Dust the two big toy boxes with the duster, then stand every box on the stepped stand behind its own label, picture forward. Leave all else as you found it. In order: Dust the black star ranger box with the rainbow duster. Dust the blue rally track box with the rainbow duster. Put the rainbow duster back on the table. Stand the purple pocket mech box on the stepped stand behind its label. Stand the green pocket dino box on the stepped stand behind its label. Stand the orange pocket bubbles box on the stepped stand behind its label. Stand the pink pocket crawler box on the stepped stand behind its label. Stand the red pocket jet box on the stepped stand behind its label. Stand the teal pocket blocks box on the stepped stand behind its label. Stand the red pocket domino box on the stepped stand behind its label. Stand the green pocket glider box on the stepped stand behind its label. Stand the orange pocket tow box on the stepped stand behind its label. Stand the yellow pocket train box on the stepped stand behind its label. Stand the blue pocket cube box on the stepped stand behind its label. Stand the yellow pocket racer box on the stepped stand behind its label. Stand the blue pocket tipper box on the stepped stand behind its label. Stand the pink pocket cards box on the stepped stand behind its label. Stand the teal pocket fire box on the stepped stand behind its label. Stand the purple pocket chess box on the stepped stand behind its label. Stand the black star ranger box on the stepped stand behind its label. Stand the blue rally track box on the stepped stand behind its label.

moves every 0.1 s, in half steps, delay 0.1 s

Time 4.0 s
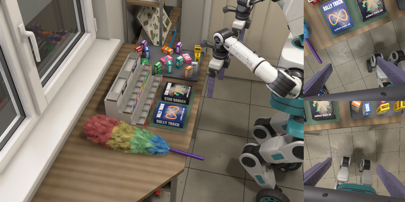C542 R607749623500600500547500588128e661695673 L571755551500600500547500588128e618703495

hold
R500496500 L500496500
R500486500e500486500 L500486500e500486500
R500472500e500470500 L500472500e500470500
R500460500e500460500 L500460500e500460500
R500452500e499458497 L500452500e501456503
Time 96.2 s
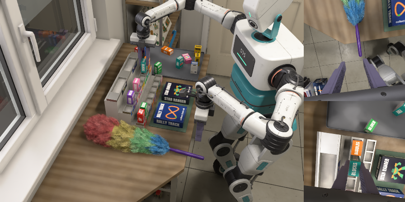C542 R487777627500600500597500475027e548705670 L547768490500600500526500597050e598707435

R500518500
R500518500
R500516500
hold
hold
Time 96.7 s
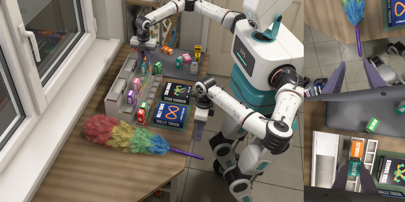C542 R487781627500600500597500475027e548707670 L547768490500600500526500597050e598707435

R501500498
hold
R500500500
hold
R500500500500500500511
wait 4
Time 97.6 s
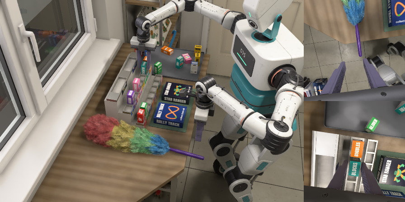C542 R487781627500600500597500475038e548707670 L547768490500600500526500597050e598707435

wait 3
R500476500
R499450502
R499428506
R499422518499504502500
R492440544498510503500e520476517
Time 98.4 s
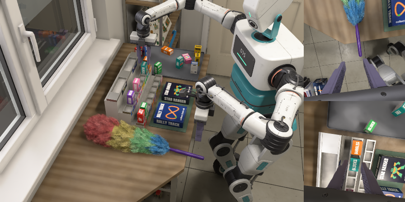C542 R487772627500600500597500475038e549704671 L547768490500600500526500597050e598707435

R488472574495516504500
R486506594495522504500
R485530607494524506500
R483540611492524505500
R484542612492524505500
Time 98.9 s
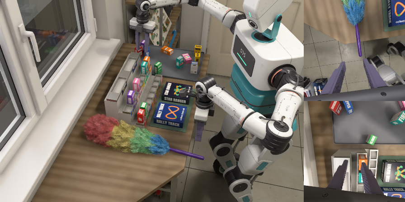C542 R484767648495600496591502459038e557704679 L547768490500600500526500597050e598707435

R483542611492524505500
R484542609492526505500
R484542609492526505500
R484542609492524505500
R484540600492522505500
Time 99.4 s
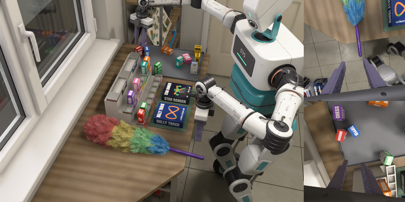C542 R480777675491599489580501441038e561710683 L547768490500600500526500597050e598707435

R485540584494518506500
R489540554498512503500
R495540525
R498524508502502501500
hold
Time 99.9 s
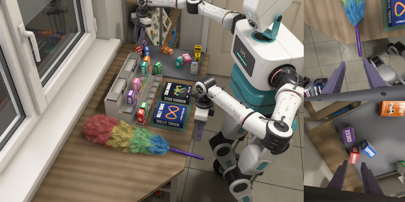C542 R477789697486598485570500428038e556716679 L547768490500600500526500597050e598707435

hold
hold
R498514499500500500496
R500530500
R500540500
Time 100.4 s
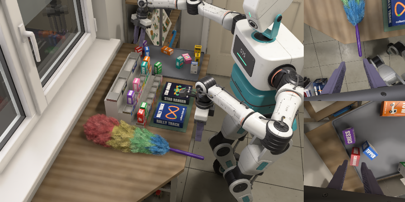C542 R477791697485598486569500428038e556717679 L547768490500600500526500597050e598707435

R500544500500502500500
R498538499
R500530500
R500516500
hold
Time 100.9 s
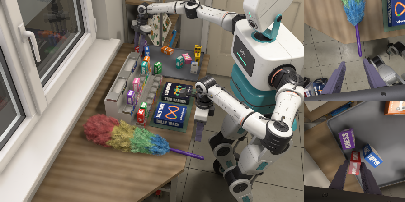C542 R476801697485598486569500427034e554722677 L547768490500600500526500597050e598707435

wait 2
R500500500500500500497
R500500500500500500496
hold
R500500500500500500497
hold
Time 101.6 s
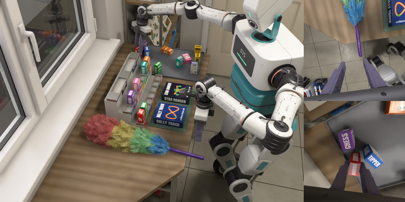C542 R476802697485598486569500427030e554722677 L547768490500600500526500597050e598707435

R500500500500500500497
hold
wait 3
R500476500
R500450500
R500422500e511458513
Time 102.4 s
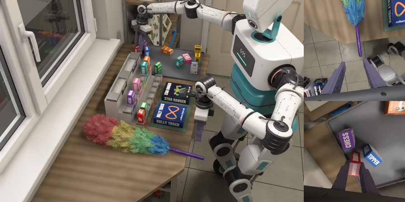C542 R476800697485598486569500427027e554721677 L547768490500600500526500597050e598707435

R502410501
R500422500
R500446500
R500472500
hold
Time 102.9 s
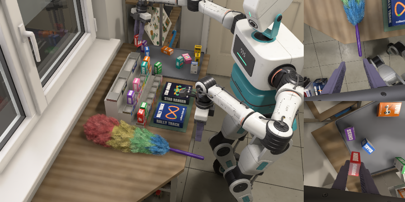C542 R476780697485598486569500427027e557712680 L547768490500600500526500597050e598707435

hold
hold
R498476499
R499448497
R500418488500498500500
R501402475500496500500
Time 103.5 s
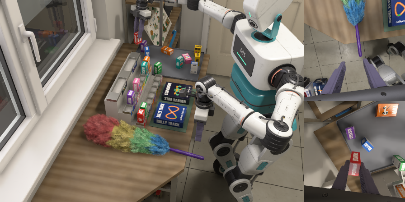C542 R476774697485598486569500427027e557709680 L547768490500600500526500597050e598707435

R499410443500492500500
R497432412501488498500
R497460391501486498500
R497480380500484500500
R498492375498484499500e495488492
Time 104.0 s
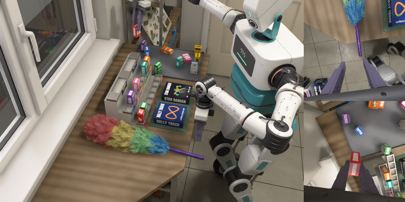C542 R476754679486598486575501433027e558702680 L547768490500600500526500597050e598707435

R499494373498484499500
R497494372498482499500
R498494375498482499500
R497494377498482499500
R498492375498484499500
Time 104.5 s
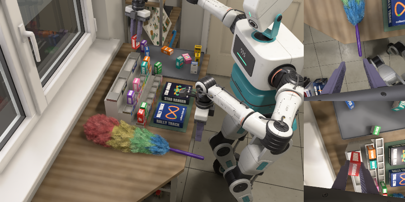C542 R476752645489598484584500446027e554699675 L547768490500600500526500597050e598707435

R496492374500484500500e464484451
R498494375499482502500e463482445
R498492375497482501500e463488441
R497492377498484499500e462488431
R497498377500484500500
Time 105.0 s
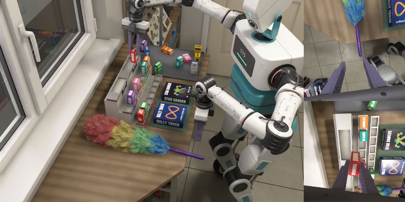C542 R475750610492598482592500461027e544696661 L547768490500600500526500597050e598707435

R497508380499484502500
R497534396497486501500
R498562417497490501500
R497590451499494502500
R499600478
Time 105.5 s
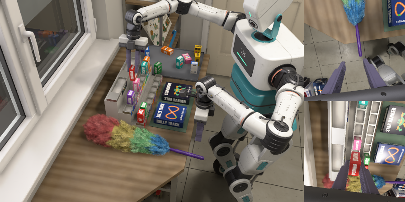C542 R475755582495598481596499473027e535697642 L547768490500600500526500597050e598707435

R500584496
R499556502
R499526502
R502508501500498500500
hold
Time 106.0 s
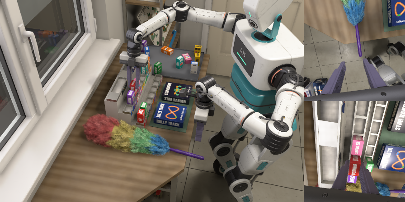C542 R474776578495598480597500474027e533706641 L547768490500600500526500597050e598707435

hold
R500506500
R500514500
R500520500
R500518500
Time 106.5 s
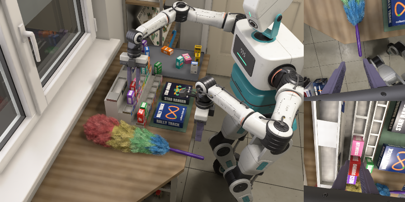C542 R475777578495598480597500475027e533707642 L547768490500600500526500597050e598707435

R500516500
R500514500
R500510500
hold
hold
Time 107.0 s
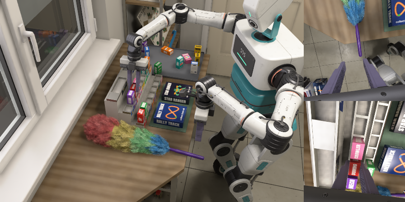C542 R475781578495598480597500475027e533709641 L547768490500600500526500597050e598707435

R500500500500500500511
hold
hold
hold
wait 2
R500476500
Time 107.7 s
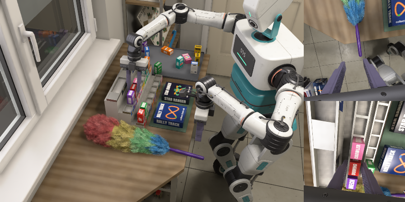C542 R475781578495598480597500475038e533709642 L547768490500600500526500597050e598707435

R499450502e503472499
R502424508500502500500e507456504
R509416520501504498500e511458513
R521432550504508498500
R533460581505512496500
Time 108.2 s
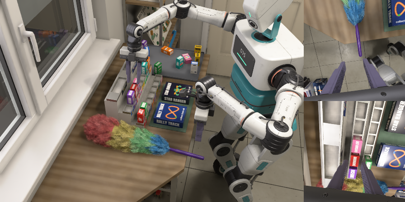C542 R475767580495598481596500474038e535701643 L547768490500600500526500597050e598707435

R543490603508514495500
R547510612509516493500
R548520615509516493500
R548522615509516493500
R548520615509516493500
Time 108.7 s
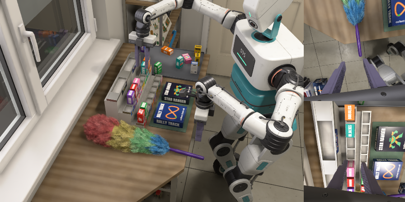C542 R486764607496599488592499461038e545700665 L547768490500600500526500597050e598707435

R549520613508516495500
R549522613509518496500e562510560
R547524612509518496500
R545532608509516496500
R541550599508514495500
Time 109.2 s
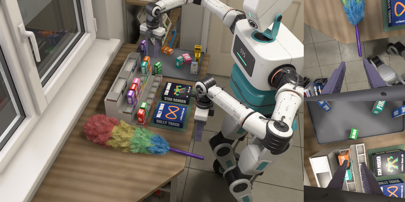C542 R500770638498600495584499446038e563704684 L547768490500600500526500597050e598707435

R530570571507510497500
R518582541505506499500
R508572519
R501552505
R500528500
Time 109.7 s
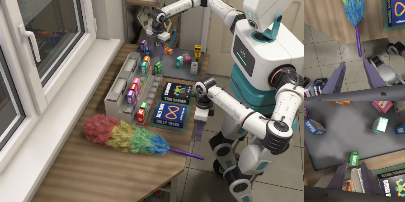C542 R507788655500600500579500439038e572711690 L547768490500600500526500597050e598707435

hold
hold
hold
hold
R498512499500500500496
R498528499
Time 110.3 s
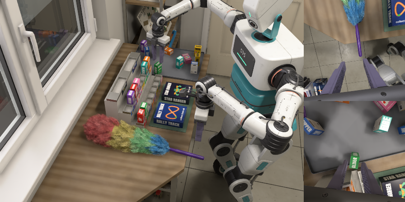C542 R507791655500600500580500439038e572712690 L547768490500600500526500597050e598707435

R500538500
R502542501
R500536500
R500528500500502500500
R500514500
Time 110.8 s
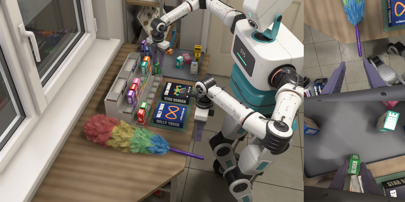C542 R507800655500600501579500439034e570713689 L547768490500600500526500597050e598707435

R500504500
hold
hold
R500500500500500500497
R500500500500500500496
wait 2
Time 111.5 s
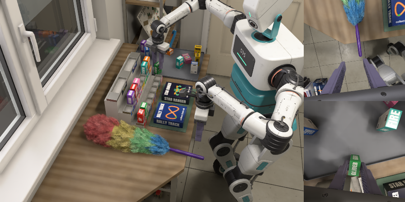C542 R506802655500600501579500439030e570714689 L547768490500600500526500597050e598707435

R500500500500500500497
hold
R500500500500500500497
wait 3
R500476500
R500448500
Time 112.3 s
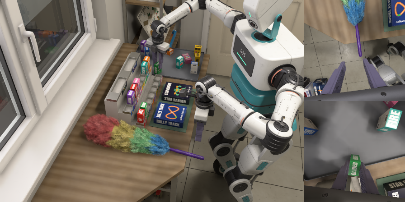C542 R506802655500600501579500439027e570714689 L547768490500600500526500597050e598707435

R498422499
R500412500e510482503
R500424500e508478502
R500446500e502490501
R500472500e498498499
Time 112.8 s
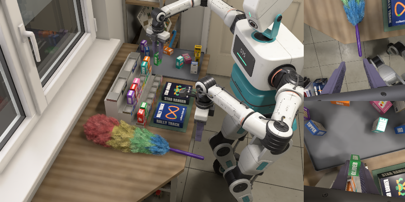C542 R506785655500600500579500439027e572710690 L547768490500600500526500597050e598707435

Re498500499
hold
hold
R500478500
R500450500
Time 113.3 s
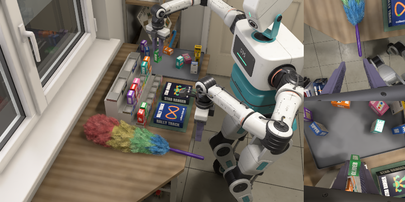C542 R506780655500600501579500439027e572710690 L547768490500600500526500597050e598707435

R495420492500498500500
R490404482500494500500
R475406457500488500500e461460472
R461422432500480500500e443448454
R452448413501474498500e431454440
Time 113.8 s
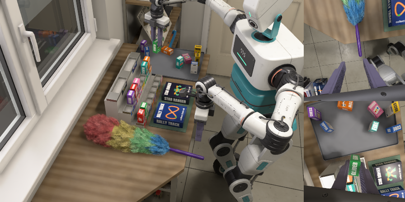C542 R504759650500600500582500442027e568704687 L547768490500600500526500597050e598707435

R445470402501472498500e427464431
R442486398500470500500
R444500399499472502500
R454532414499476502500
R464562436499482502500
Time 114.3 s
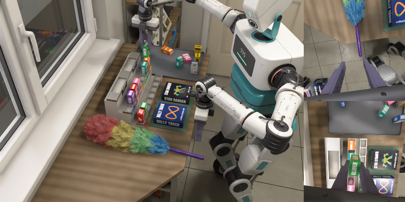C542 R489751624501600501594499466027e549695667 L547768490500600500526500597050e598707435

R478586466499490502500
R491596488499496502500
R499580497
R500554500
R500526500
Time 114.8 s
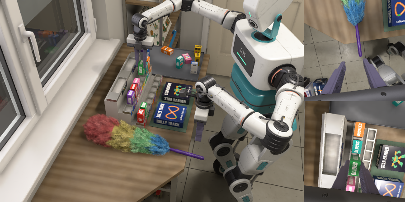C542 R484772614501600500597500475027e542702661 L547768490500600500526500597050e598707435

R499508502500500500500
hold
hold
R503508499
R503516499
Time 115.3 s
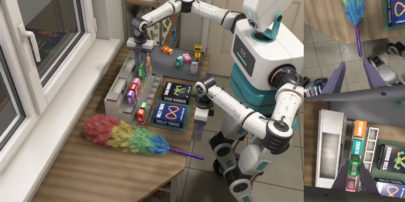C542 R484776615500600500597500475027e542704661 L547768490500600500526500597050e598707435

R502520501
R502518501
R500518500e502500501
R500516500
hold
